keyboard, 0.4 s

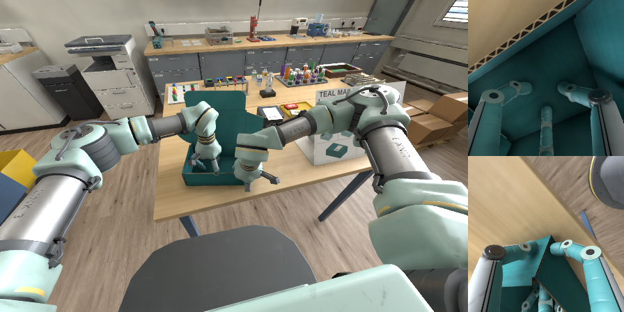R 46 482 349, 0 95 30, -86 15 -48, 21, tips 0 -22 143, 14 8 141, -14 7 142. L -95 496 416, -1 100 0, -100 -1 -1, 45, tips 0 30 146, 27 -18 146, -26 -14 147. Base. Head -11 46. Camera 514, 0 72 70, 100 0 0

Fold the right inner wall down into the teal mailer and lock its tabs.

R> d5 f4 s4 x21 thumb 0 3 -1 index -3 -1 -1 middle 4 -3 -3 L> z4 index -1 3 1
